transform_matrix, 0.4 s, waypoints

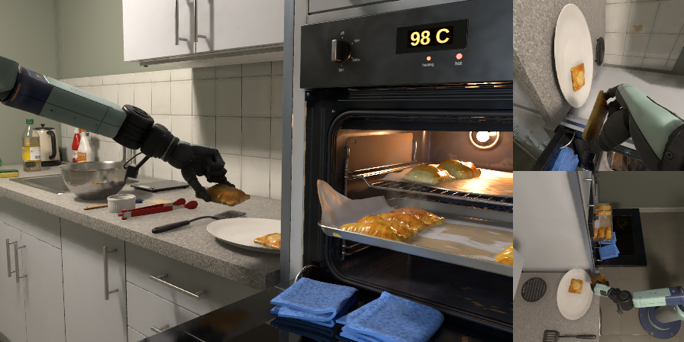R 673 -60 126, 12 -77 -63, 99 16 -1, 58, tips 15 -1 124, 15 98 125, 6 45 63, -10 43 56, -22 42 51. Camera -5 -807 307, 72 68 -13, 69 -73 1
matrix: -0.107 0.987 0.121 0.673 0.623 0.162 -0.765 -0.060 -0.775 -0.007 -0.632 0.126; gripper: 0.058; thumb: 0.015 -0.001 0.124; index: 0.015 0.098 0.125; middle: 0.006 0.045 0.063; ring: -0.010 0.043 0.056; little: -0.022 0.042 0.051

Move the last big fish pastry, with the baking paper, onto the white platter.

matrix: -0.023 0.999 0.036 0.763 0.631 0.043 -0.775 0.000 -0.776 0.005 -0.631 0.075; gripper: 0.042; thumb: 0.015 0.013 0.125; index: 0.015 0.084 0.127; little: -0.021 0.041 0.052
